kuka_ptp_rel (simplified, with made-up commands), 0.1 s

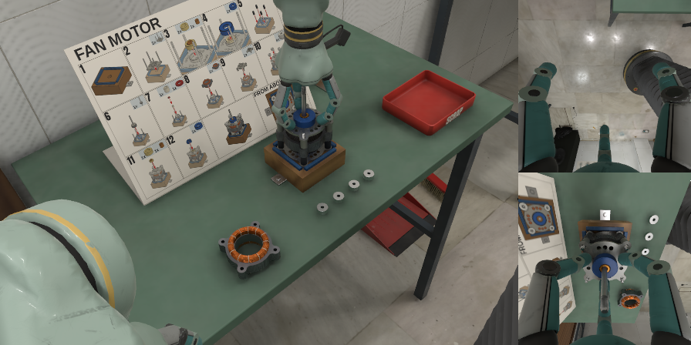R joints 101 40 -104 81 -112 101 67, 574 -273 124, 0 0 -100, -51 86 0, 46, tips 0 -31 146, 27 16 146, -27 15 146. L joints 114 44 -104 85 -112 115 -88, 539 290 231, 0 0 -100, 0 -100 0, 142, tips 0 82 147, 71 -41 147, -71 -41 147. Torso joints 350. Base. Camera 377 362 676, 29 -63 -72, -93 -35 -7

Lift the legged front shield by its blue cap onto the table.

R: GRIP(40.9)
R: SET_thumb({thumb_x 0.0, thumb_y 3.9, thumb_z 0.3})
R: SET_index({index_x -3.0, index_y -2.1, index_z 0.0})
R: SET_middle({middle_x 3.2, middle_y -0.9, middle_z 0.4})
